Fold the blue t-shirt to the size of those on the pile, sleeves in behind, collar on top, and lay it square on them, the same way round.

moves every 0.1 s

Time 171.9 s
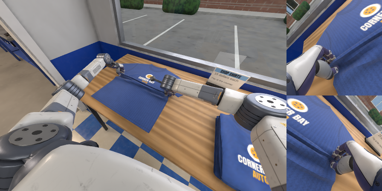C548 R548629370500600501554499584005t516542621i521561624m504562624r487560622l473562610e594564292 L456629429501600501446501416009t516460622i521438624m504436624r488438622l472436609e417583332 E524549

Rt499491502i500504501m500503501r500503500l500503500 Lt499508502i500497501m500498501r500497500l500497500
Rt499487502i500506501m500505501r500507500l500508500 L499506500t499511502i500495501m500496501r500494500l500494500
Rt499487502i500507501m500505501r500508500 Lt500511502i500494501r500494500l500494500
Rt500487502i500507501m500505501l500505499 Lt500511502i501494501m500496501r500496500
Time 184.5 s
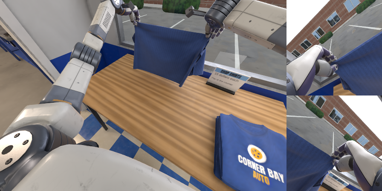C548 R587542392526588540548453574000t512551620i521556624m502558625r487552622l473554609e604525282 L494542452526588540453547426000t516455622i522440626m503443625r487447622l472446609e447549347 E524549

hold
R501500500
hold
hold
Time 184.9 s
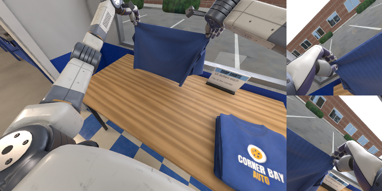C548 R587542392526588540548452574000t512551620i521556624m502558625r487552622l473554609e604525282 L494542452526588540453547426000t516455622i522440626m503443625r487447622l472446609e447549347 E524549

hold
hold
hold
hold
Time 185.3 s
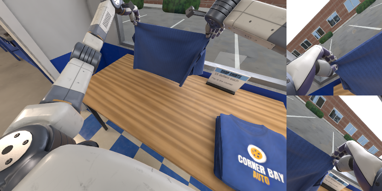C548 R587542392526588540548452574000t512551620i521556624m502558625r487552622l473554609e604525282 L494542452526588540453547426000t516455622i522440626m503443625r487447622l472446609e447549347 E524549

hold
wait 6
R499501498 L499502498
R497503496 L498504496
R496506493499500500500 L495507494
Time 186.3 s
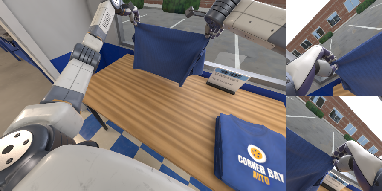C548 R587543391526588540548452574000t512551620i521556624m502558625r487552622l473554609e604525282 L494542451526588540453547426000t516455622i522440626m503443625r487447622l472446609e446550347 E524549

R494509491 L494509492
R493511489499500501500 L493511489499500501500
R492514487499500501500 L492513487
R491515485 L491515485
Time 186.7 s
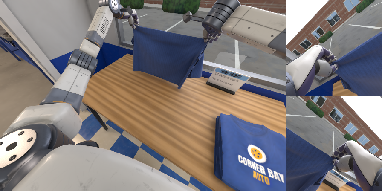C548 R584546387525589539548454575000t512551620i521556624m502558625r487552622l473554609e606526280 L491546447525589539452546425000t516455622i522440626m503443625r487447622l472446609e440556346 E524549

R490517484499500501500 L490517484499501500500
R489517483498500501500 L489517483498501501500e475515492
R489517483 L489517484
R490517483 L489518483
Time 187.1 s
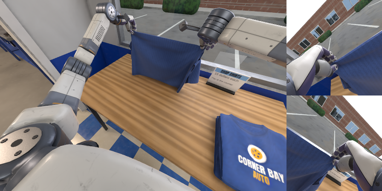C548 R581553381524590537548455575000t512551620i521556624m502558625r487552622l473554609e609528279 L487553441524589538451545425000t516455622i522440626m503443625r487447622l472446609e431562343 E524549

R490517483499500501500 L489518483499500500500
R490518484 L489517483
R489518483498500501500 L489517484498500501500
R489518483 L489518484
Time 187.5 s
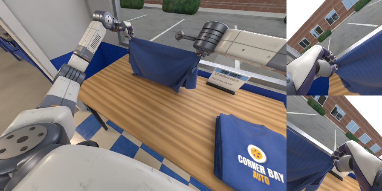C548 R577560375523590537549457576000t512551620i521556624m502558625r487552622l473554609e611530278 L483560435524590537451544425000t516455622i522440626m503443625r487447622l472446609e422568339 E524549

R489517483498500501500 L489518483498500501500
R490518483 L490518483
R490517483 L490517483499500501500
R490517483499500501500 L489518484499500501500
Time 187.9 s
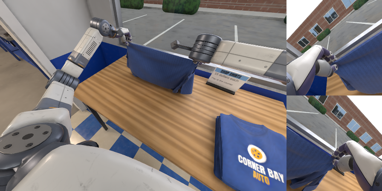C548 R573566369523591535549458576000t512551620i521556624m502558625r487552622l473554609e613532277 L479566429523591536451542424000t516455622i522440626m503443625r487447622l472446609e415572334 E524549

R489517484498500501500e502509501 L489518484498500501500
R490518483 L489518484
R489518483498500501500 L489517483
R490518483 L489517483499500501500
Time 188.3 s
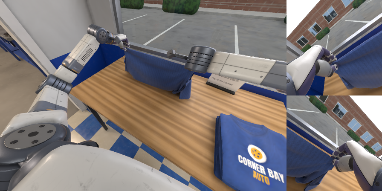C548 R569572363522592534550460577000t512551620i521556624m502558625r487552622l473554609e613535277 L476572423522591534451541423000t516455622i522440626m503443625r487447622l472446609e407574329 E524549

R490517483 L490517483498500501500
R491516484499500500500 L491517485
R491515486498500501500 L491516486
R492513488 L492513488499500501500
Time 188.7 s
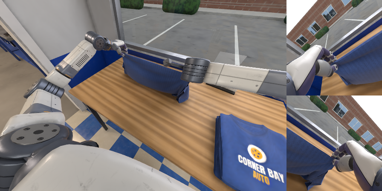C548 R565579356521592532550462578000t512551620i521556624m502558625r487552622l473554609e614537278 L472580417521592533450539422000t516455622i522440626m503443625r487447622l472446609e400574323 E524549

R493511490 L493510490
R495508492 L495508493
R497506495 L496506495
R498503497
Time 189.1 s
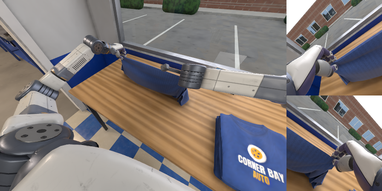C548 R563583353520593532550463578000t512551620i521556624m502558625r487552622l473554609e613539278 L469583414520592532450538422000t516455622i522440626m503443625r487447622l472446609e397574320 E524549

L499501498
hold
hold
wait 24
R499502498 L499502499
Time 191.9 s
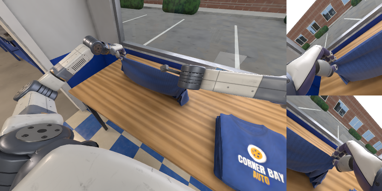C548 R562583353520593531550463578000t512551620i521556624m502558625r487552622l473554609e613539279 L469583413520593532450538422000t516455622i522440626m503443625r487447622l472446609e396574319 E524549

R498504496 L497504497499500500500
R496507494499500500500 L496507494
R495508492 L494508492
R494511489499500501500 L493511489499500501500
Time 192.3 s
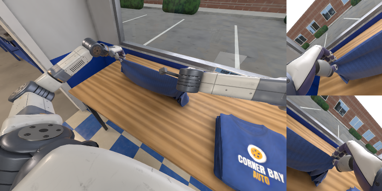C548 R561586350520593531550463578000t512551620i521556624m502558625r487552622l473554609e613540279 L468586411520593531450537422000t516455622i522440626m503443625r487447622l472446609e394573318 E524549

R492514487499500501500 L492513487
R491516486498500501500 L491515486499500501500
R490517485e496501504 L490517485499500501500
R490517484498500501500e494496504 L489517484498500501500
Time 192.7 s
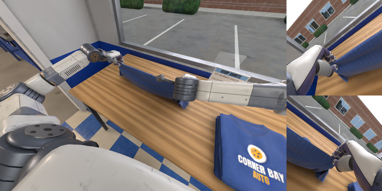C548 R558591346519594529551465579000t512551620i521556624m502558625r487552622l473554609e612542280 L465591406519593530449536421000t516455622i522440626m503443625r487447622l472446609e389570312 E524549

R490517484e495496504 L490517483
R490517483498500501500e492495505 L490518483498500501500
R490518483e491494506 L490518484498501501500
R489518484498500501500e489495507 L489518484498500501500
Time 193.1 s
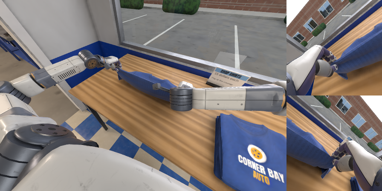C548 R554598339518595527551467580000t512551620i521556624m502558625r487552622l473554609e610540282 L460599399518594528448533421000t516455622i522440626m503443625r487447622l472446609e383564307 E524549

R489518484e490496507 L489518484498500501500
R489518484498500501500e490494507 L489518483
R490518483e488499508 L490518484498500501500
R490518484498500501500 L489518484
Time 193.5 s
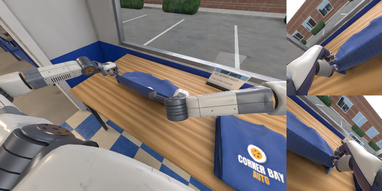C548 R549605333517595526551469580000t512551620i521556624m502558625r487552622l473554609e606538285 L456605393517595526448531420000t516455622i522440626m503443625r487447622l472446609e380555302 E524549

R490518483498500501500 L490518484498500501500
R491518484 L489518483498500501500
R490518483498500501500 L490518483
R489518484 L489518484498500501500
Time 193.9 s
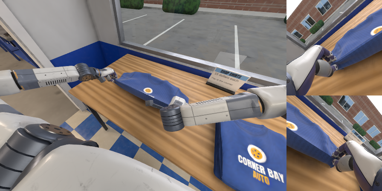C548 R546611327516596524552471581000t512551620i521556624m502558625r487552622l473554609e603543287 L453611388516596524448529420000t516455622i522440626m503443625r487447622l472446609e379547299 E524549

R489518484498500501500 L490518484
R489518484 L489518484498500501500
R490518484498500501500 L489517484
R491517484 L491516485499500501500
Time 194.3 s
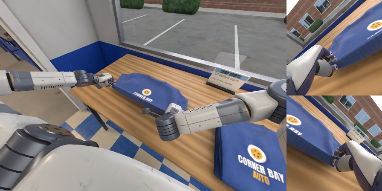C548 R542618321514596522552474581000t512551620i521556624m502558625r487552622l473554609e599548290 L449618382515596522448527419000t516455622i522440626m503443625r487447622l472446609e378542297 E524549

R492515486 L492515485498500501500
R493512488499500501500 L493513488
R493511490 L493511490499500501500
R495509492 L495509492499500501500
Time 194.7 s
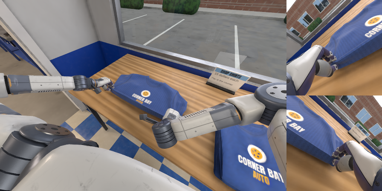C548 R539624316513597521552476582000t512551620i521556624m502558625r487552622l473554609e596553291 L446624376514597521447525419000t516455622i522440626m503443625r487447622l472446609e377541295 E524549

R496506495 L496506494
R498503497
L499501499
hold
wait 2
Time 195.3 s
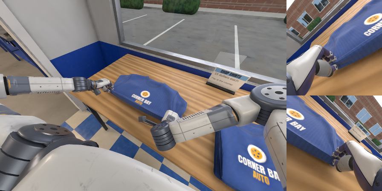C548 R538625315513597521552476582000t512551620i521556624m502558625r487552622l473554609e595554292 L445625375513597520447524418000t516455622i522440626m503443625r487447622l472446609e377541295 E524549

R499502498 L499502498501500500500
R498503496501501499500 L497503496
R497504495 L497504495502500499500
R497503496502500499500e491498504 L497503495502500499500t505465478
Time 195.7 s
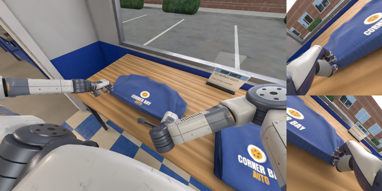C548 R537626314514597521553474581000t512551620i521556624m502558625r487552622l473554609e593556293 L444626374514597522447526419000t516455622i522440626m503443625r487447622l472446609e377542294 E524549

R498502497t507519490i499485494m502491496r500502500l500501500e491496503 L498503496502500499500t503474486i498520492m501509496r500499500l500499500
R498501498501500499500t505498500i500497498m502499498r500507500l500507500 L498502497501500499500t500495497i499507497m501501499r500494500l500494500
R499501498t503481504i500507501m502506500r500511500l500511500 Lt499513501i500497499m501494500r501492499l500491500
Rt504478505i499508501m501506500 Lt499516502i501495500m501493500r500491499
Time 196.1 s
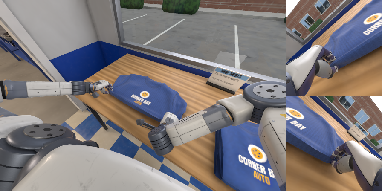C548 R537626313515596523553473581006t514540622i521560625m504562625r487560622l473563609e591554294 L444626373515596523448527419008t516462623i521440625m504439625r488441621l472439609e376542292 E524549

Rt504478504i499508501r500506500l500506500 Lt499515502i500494500m500493500r500493500l501493500
Rt501492501i500503500 Lt499507501i500497500m500497500
Rt500499500 Lt500501500
Rt499498500i500504500m500505500r500506500l500505500 Lt500503500i500495500m500496500r500494500l500494500
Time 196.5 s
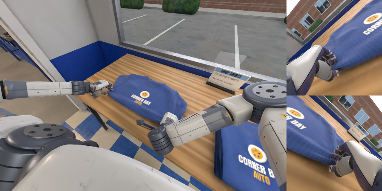C548 R537626313515596522552473581023t516527625i521565625m504565626r487564622l473567609e591554294 L444626373515596523448527419022t515472624i521435625m504435625r487435621l473433609e376542292 E524549

Rl500505500
Li500497500r500496500
hold
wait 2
Rt500495500i500504500m500504500r500504500l500504500 Lt500505500i500496500m500496500r500496500l500496500
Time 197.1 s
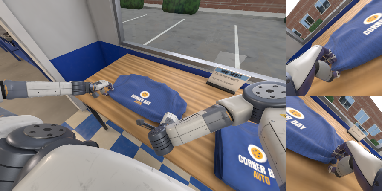C548 R537626313515596522552473581030t515525625i521569625m504570626r487570622l473572609e591554294 L444626373515596523448527419030t515475624i521431625m504430625r487430621l473428609e376542292 E524549

hold
hold
Lt500501500
Rt500497500i500504500m500503500r500503500l500504500 Lt500503500i500497500m500497500r500497500l500497500
Li500497500
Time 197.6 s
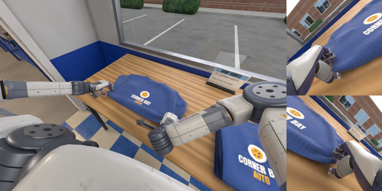C548 R537626313515596522552473581039t515520625i521574625m504574626r487574622l473576609e591554294 L444626373515596523448527419039t515480624i521426625m504426625r487426622l473424610e376542292 E524549

hold
hold
Rt500497500i500502500m500502500r500503500l500502500 Lt501503500i500497500m500497500r500497500l500497500
R499500499 L499500499
Lt500502500i500498500m500498500r500498500
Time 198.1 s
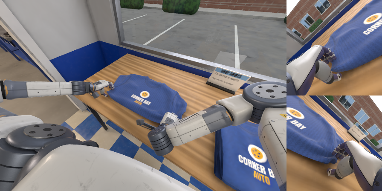C548 R537626313515596522553473581046t515516625i521577625m504577626r487578622l473580609e591554294 L444626373515596523448527419046t515484624i521423625m504422625r487422622l472420610e376542292 E524549

hold
hold
hold
R500499499499500501500 L500499499
R498497497e499495501 L498497497499500501500
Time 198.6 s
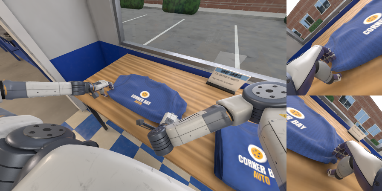C548 R537626313514597522553474581048t515515625i521578625m504578626r487579622l473581609e591554294 L443626373515596523448527419048t515485624i521422625m504421625r487421621l472419610e376542292 E524549

R497494496498500501500e498490502 L497494495498500502500
R496491494498500501500 L496491494497500502500
R496490493497500502500 L496490493497500502500
R496488494e499485501 L496488494
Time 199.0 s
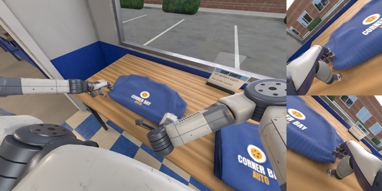C548 R535624311513597520553476581048t515515625i521578625m504578626r487579622l473581609e590552294 L442624371513597520447524418048t515485624i521422625m504421625r487421621l472419610e376537291 E524549

R497487495497500502500 L497486495498500502500
R498485497497500502500 L497485497497500502500
R499485499496500502500 L498486499496500502500
R501484501496500503500 L501484501495500502500
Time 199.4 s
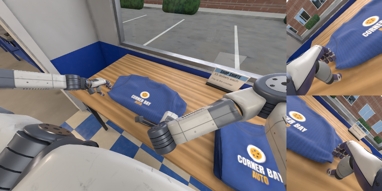C548 R534618309510598515554482582048t515515625i521578625m504578626r487579622l473581609e591547294 L441618369510598516447519417048t515485624i521422625m504421625r487421621l472419610e379529291 E524549

R501483502495500503500 L502482502495500503500
R502480503495500503500 L502481502495500503500
R502479503495500503500 L502479502495500503500
R502477504496500503500 L502477503495500503500
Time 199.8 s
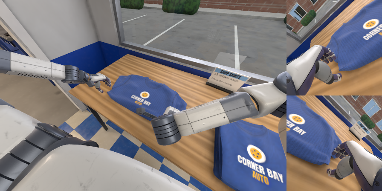C548 R535611310506599509554489583048t515515625i521578625m504578626r487579622l473581609e596543291 L441611370506599509446511416048t515485624i521422625m504421625r487421621l472419610e387513296 E524549

R503477504496500503500 L503476505495500503500
R504474506495500503500 L504474506496500503500e557448514
R505473506495500503500 L505473507496500503500e565450513
R505473507495500503500 L506473507496500503500e564458509
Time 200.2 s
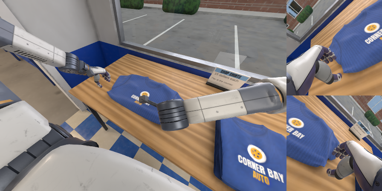C548 R536602311503600504555496584048t515515625i521578625m504578626r487579622l473581609e601537287 L442602371503600505446505416048t515485624i521422625m504421625r487421621l472419610e407493301 E524549

R505474507496500503500e512482488 L506474507495500502500e547471503
R503481506e507483490 L504481505496500502500e523485498
R501490503499500501500 Le506495497
hold
